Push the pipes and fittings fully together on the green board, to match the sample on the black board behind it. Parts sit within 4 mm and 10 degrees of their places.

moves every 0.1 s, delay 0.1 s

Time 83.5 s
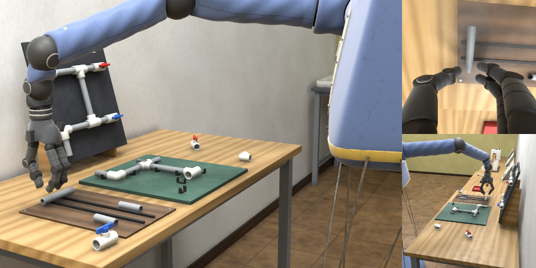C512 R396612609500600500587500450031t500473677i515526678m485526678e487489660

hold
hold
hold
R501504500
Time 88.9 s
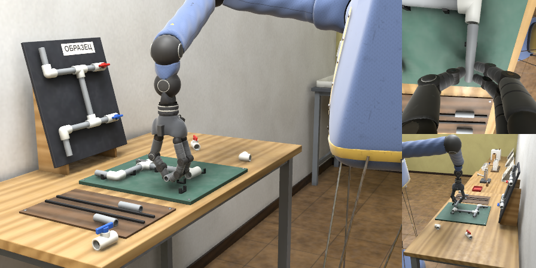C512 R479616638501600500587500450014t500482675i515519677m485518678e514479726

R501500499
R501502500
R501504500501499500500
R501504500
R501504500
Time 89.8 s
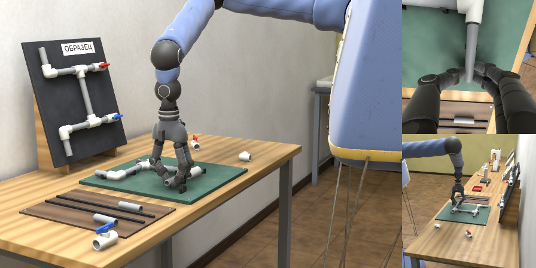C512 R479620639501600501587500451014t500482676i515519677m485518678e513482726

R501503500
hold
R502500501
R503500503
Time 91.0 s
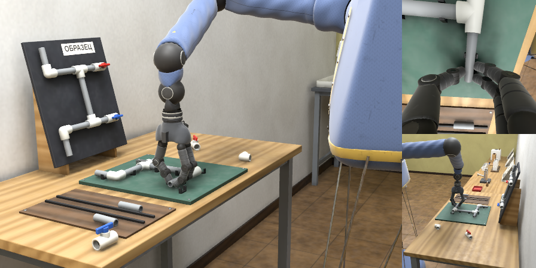C512 R482621643501600501587500451014t500482676i515519677m485518678e516483730

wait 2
Rt500508497i500493498m500493498
Rt500502499i500498499m500498499
Rt500499500i500501500m500501500
Rt500498500i500502500m500502500
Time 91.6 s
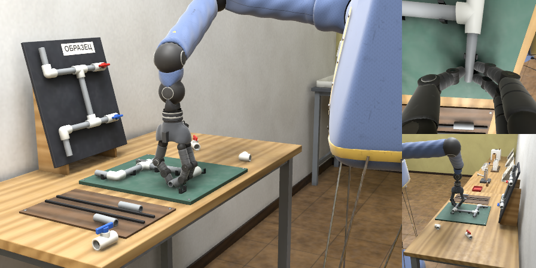C512 R482621643501600501587500451017t500480676i515519677m485519678e516483730

Rt500497500i500504500m500503500
Rt500496500i500504500m500504500
Ri500503500
Rt500497500m500503500
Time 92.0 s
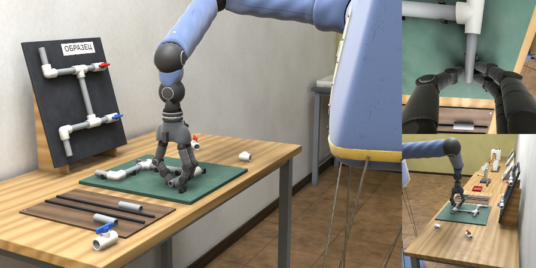C512 R482621643501600501587500451024t500476676i515523677m485523678e516483730

Rt500498500i500501501
Rt500498500
Rm500501500
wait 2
R500491499e501494499
R500484497e502487499
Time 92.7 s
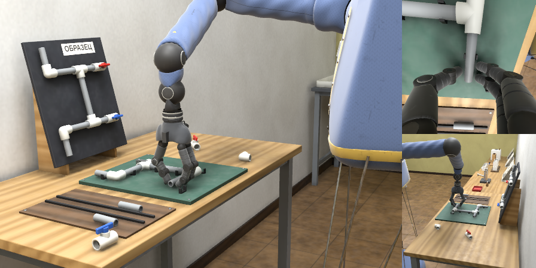C512 R482621643501600501587500451029t500474676i515525678m485525678e516482730

R497480488e498488494
R491481477500502500500
R485484464501509500500
R481488454501517500500
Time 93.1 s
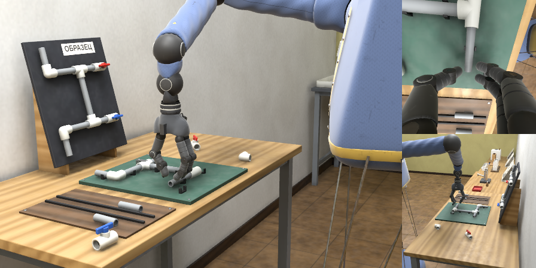C512 R479613636500600501585500448029t500474676i515525678m485525678e512478722

R480491450500522500500e476504460
R480493451500525501500e478506461
R481494453500526501500e480509462
R482496455500527501500e482512464
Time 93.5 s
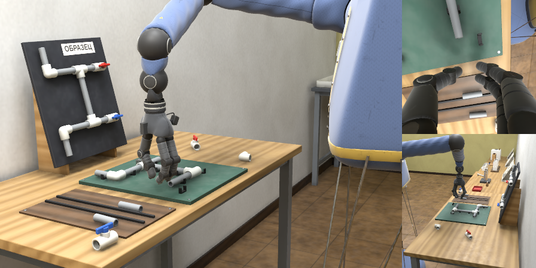C512 R469610615501600501562500422029t500474676i515525678m485525678e501480704

R481496454500528501500e483512464
R481498453500528501500e484503458
R480499452500527501500e486494454
R481500452500526502500e487503454
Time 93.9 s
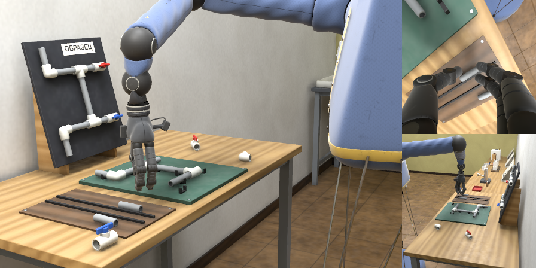C512 R460609595501600501524500403029t500474676i515525678m485525678e493481685

R482501455500522501500e489511461
R484503460499518501500e491514465
R486504467499514501500
R490506473500509501500
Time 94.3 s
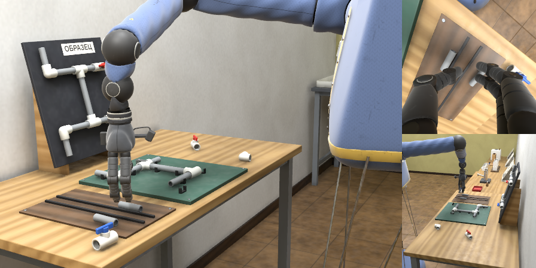C512 R451610577501600500493500400029t500474676i515525678m485525678e489486669

R494506481500504501500
R497505488
R499503494
R500501498
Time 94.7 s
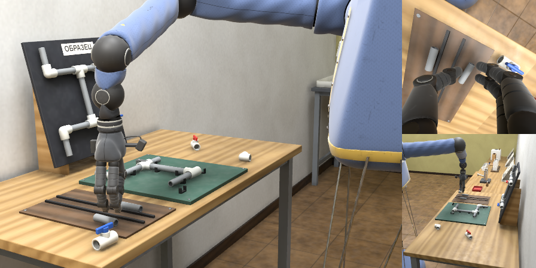C512 R448613570501600500487501401029t500474676i515525678m485525678e488489662

R500500500
hold
hold
hold
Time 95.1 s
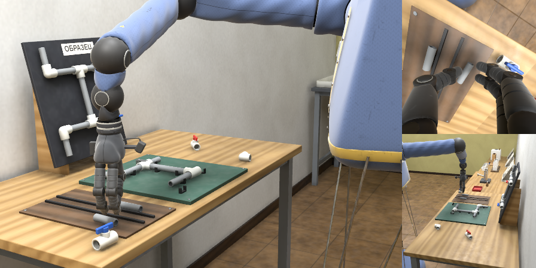C512 R448614570500600500487500401029t500474676i515525678m485525678e488489663

hold
R502505499
R503511499
R502515499
R501516500
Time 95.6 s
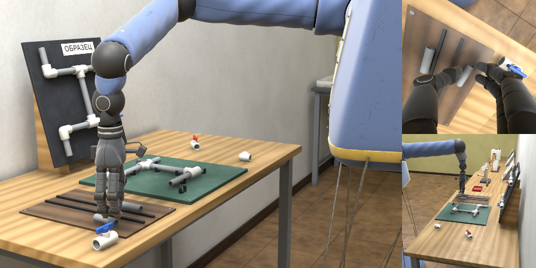C512 R448618570500600500487500401029t500474676i515525678m485525678e487492662

R501514500
R501511499
R501507499
R501503499t500504500i500496500m500496500
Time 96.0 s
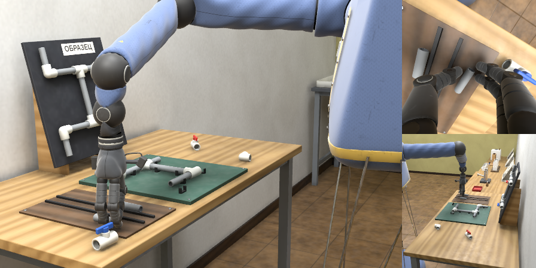C512 R448623570500600500487500401028t500474676i515524678m485525678e487496662

R501501500i500495500
Rt500504500m500496500
Rt500504500i500495500m500495500
Rt500504500i500495500
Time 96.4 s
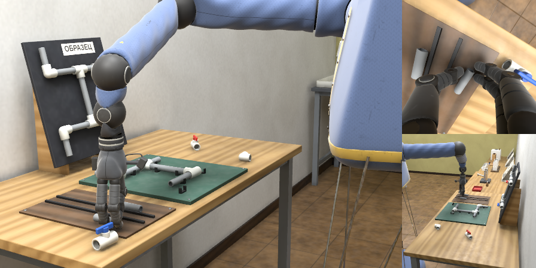C512 R448623570500600500487500401020t500478676i515520678m485521678e487496662

Rt500504500m500496500
Rt500505500i500495500m500496500
Ri500495500m500496500
Rt500501500i500501500m500499500
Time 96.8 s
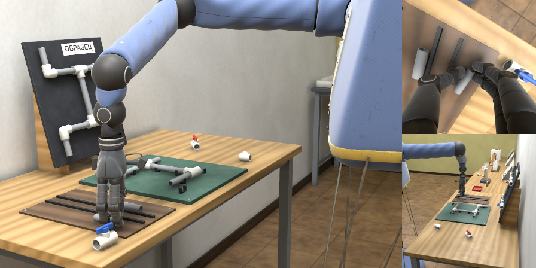C512 R448623570500600500487500401013t500481677i515514678m485517678e487496662

Rt500504498i500499499m500497499
Rt500508497i500496498m500494498
Rt500510496i500493497m500492497
hold
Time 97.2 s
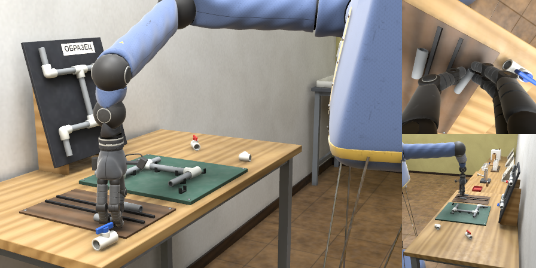C512 R448623570500600500487500401009t500483676i515511676m485517678e487496662

Rt500509497m500491497
Rm500492498
Ri500499500
hold
R501500499
R501494499e500496498
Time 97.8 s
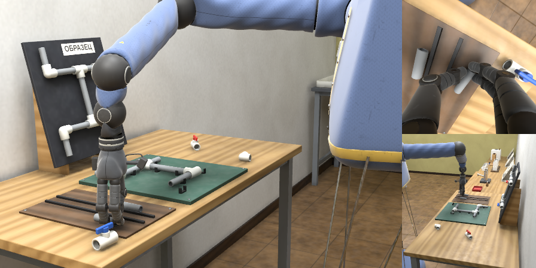C512 R448623570500600500487500401007t500484676i515508675m485517678e487496662

R501486500e501489502
R504477507i500499500m500488496
R510474517500498500500
R516474531500493500500
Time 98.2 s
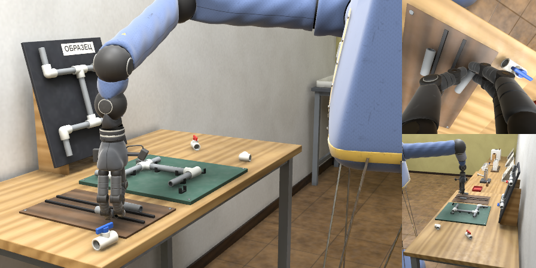C512 R450615574499600500488500401006t500485676i515507675m485518679e488489667

R522479544500488500500
R524484549500484499500e513480549
R524488550500482499500e515481546
R524491550501480499500e517484546
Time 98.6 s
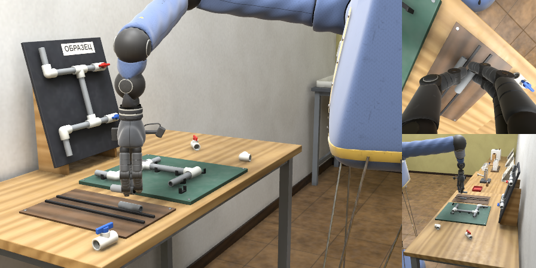C512 R460608594499600500511500401006t500485676i515507675m485518679e495480688

R525493549501478499500i500499500m500487495e519487547
R524493549501477499500e521485546
R524495549501476499500e522487543
R524496548501475499500e524490544
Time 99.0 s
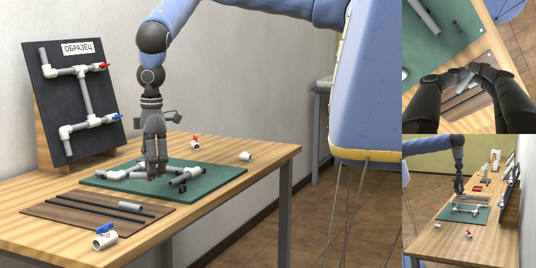C512 R471605616499600500544501410006t500484676i515507675m485518678e504473708

R524497548500475499500e527491545
R524498549500475499500e529491543
R523499548501475499500
R524500548501475499500
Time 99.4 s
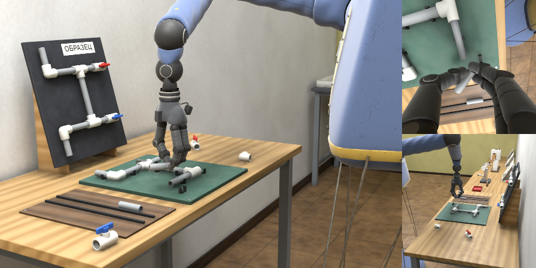C512 R482605638499600500575500434006t500484676i515507675m485518678e518469727

R524500548501476499500
R524501549501477499500e536497540
R524502548500478500500e539498539
R524504549500479500500e542501540
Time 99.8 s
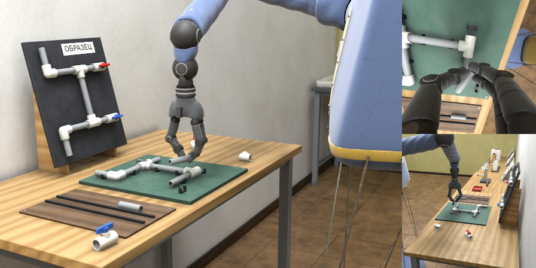C512 R493606660499600500594500465006t500484676i515507675m485518678e535467745

R524506549501480500500e543508540
R522507545501483499500e543524541
R520508540501486499500e541526537
R517510532501490500500e532516525
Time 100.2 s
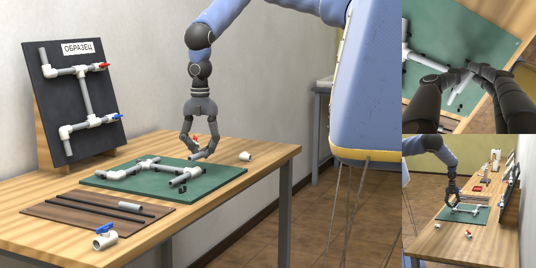C512 R503610680500600500600500491006t500484676i515507675m485518678e554474762

R512511524501493500500e524511518
R507509514e515514512
R505508507e510517509
R503505502e507516507
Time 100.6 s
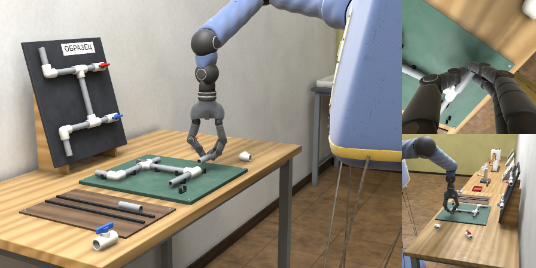C512 R507615688500600500600500497006t500484676i515507675m485518678e561480767

R501502500m500486495e505513505
Re504508504
hold
hold
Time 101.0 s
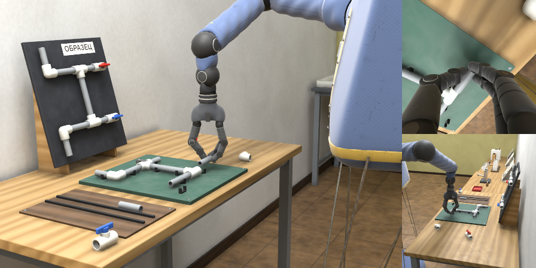C512 R507615689500600500600500497006t500484676i515507675m485518678e562483768

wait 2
R500500498
R499502497501499500500
R498502496
R498502496501499500500
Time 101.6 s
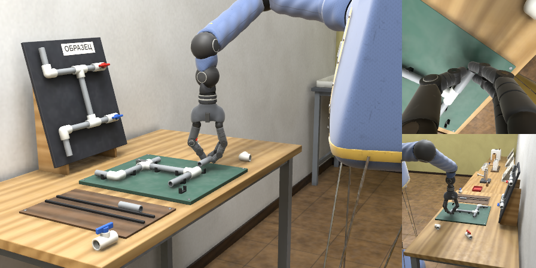C512 R507616688500600501600500498006t500484676i515507675m485518678e560483767

R498503496
R499504497
R500504498
R501504498
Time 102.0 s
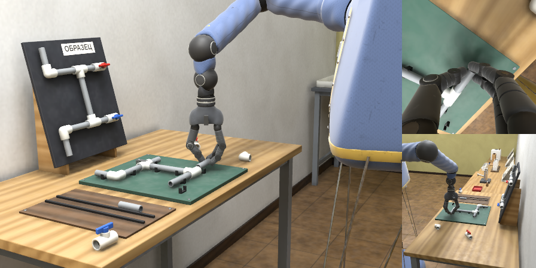C512 R506618687500600502600500498006t500484676i515507675m485518678e558485766

R501504498
R500503498
R499501498
R499499497
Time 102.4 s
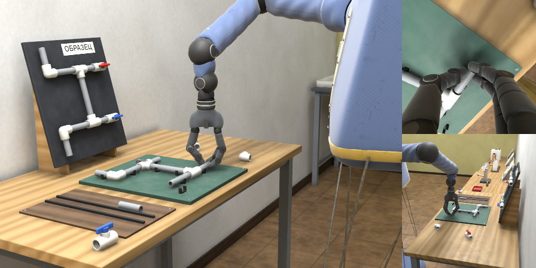C512 R506620687500600502600500498006t500484676i515507675m485518678e557486766

R499499495t500506498i500499499m500485494
R498499494499500500500
R498498494
R498498494
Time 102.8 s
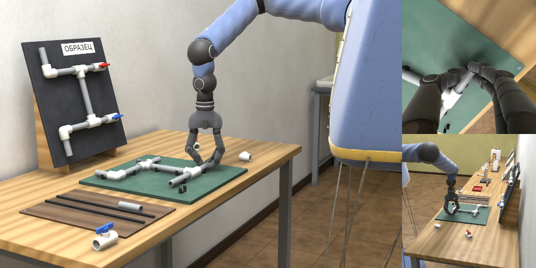C512 R505621685500600501600500498006t500484676i515506675m485517678e556486765

R498499494500500501500
R499499495
hold
R500499498
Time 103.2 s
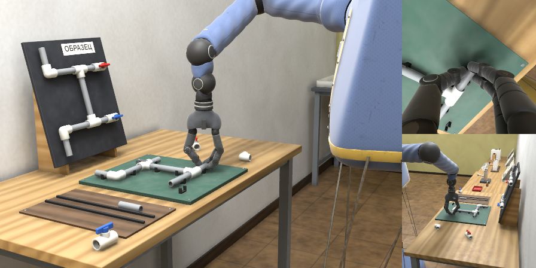C512 R504620684499600501600501498006t500484676i515506674m485517678e555486765

R500499498
hold
hold
Rt500506498i500500501m500489496
Rt500502499i500500501m500496498
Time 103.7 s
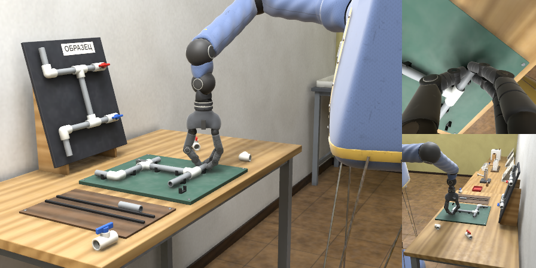C512 R504621683499600501600501498006t500484676i515506674m485517678e554486765

Rt500499500i500501500m500501500
Rt500498500i500502499m500502500
Rt500497500i500504500m500503500
Rt500496500i500505500m500504500
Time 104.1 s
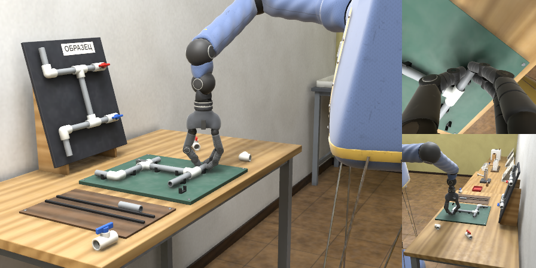C512 R504621683499600501600501498009t500481677i515507674m485519678e554486765

Rt500493500i500512502m500506500
Rt500495500i500512503m500503500
Ri500510503
Ri500506502
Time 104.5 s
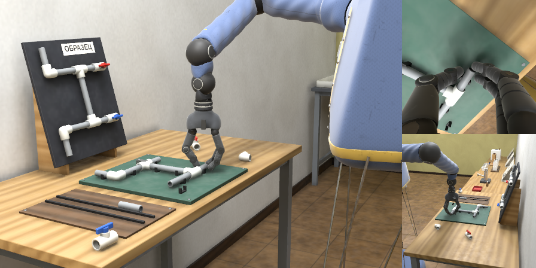C512 R504621683499600501600501498024t500475677i515519677m485524678e554486765

Ri500504501
hold
hold
R501491499
R501484500e507490504
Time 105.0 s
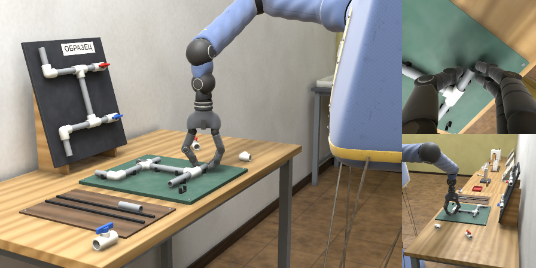C512 R504620683499600501600501498027t500475677i515524678m485524678e555486765

R500481510e515489508
R498482522500499500500t500496500i500504500m500504500e524492513
R496485538500498500500t500492500i500508500m500508500e535495518
R494487549500497500500e540497520
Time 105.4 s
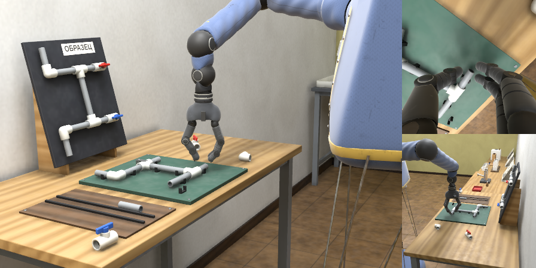C512 R503613691499600500600501499030t500473677i515526678m485526678e565481769

R494490553500496499500t500495500i500505500e539501519
R493491554500495500500e537500516
R494494553501494500500
R494494554501494500500
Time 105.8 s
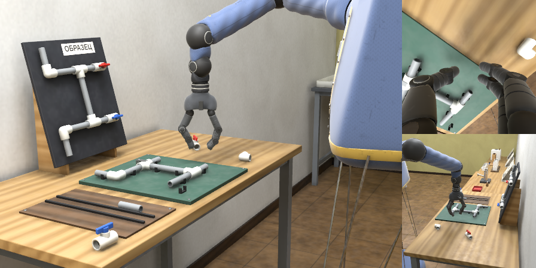C512 R501609715499600499600501506043t500467677i515532678m485532678e581481776

R493495554501494500500
R494496554501494500500e521502507
R494497554501495500500e518502506
R493499553501495500500e515502505
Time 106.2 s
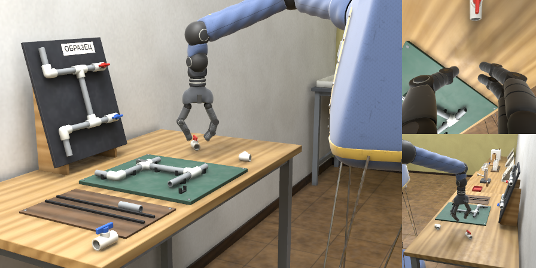C512 R498608740500600499599500516043t500466677i515532678m485532678e592482780

R494501550501495500500
R495501543501496500500
R496502535
R497503528501499501500
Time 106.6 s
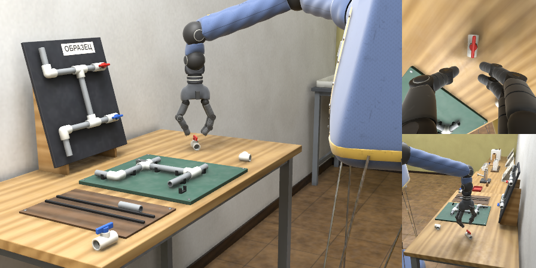C512 R496609761500600499598500522043t500466677i515532678m485532678e595484781

R498504518
R500504510
R500503503
R500501500501500500500
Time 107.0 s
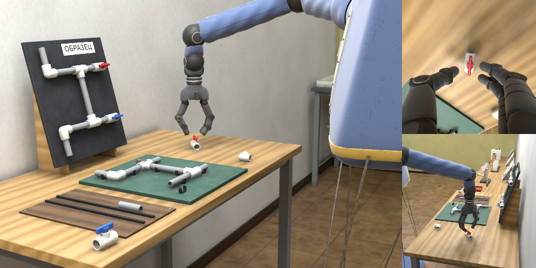C512 R496611769500600499597500523043t500466677i515532678m485532678e596485781

hold
hold
R501498499
hold
hold
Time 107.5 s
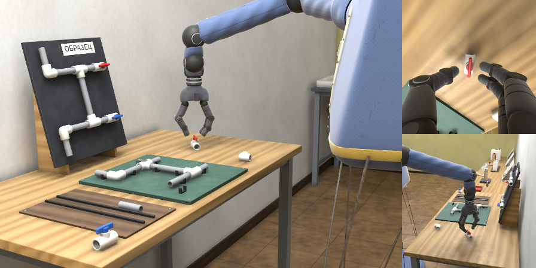C512 R495612769500600500597500523043t500466677i515532678m485532678e596485781

R501505500
R501512500500501500500
R501518500e496517501
R501519499
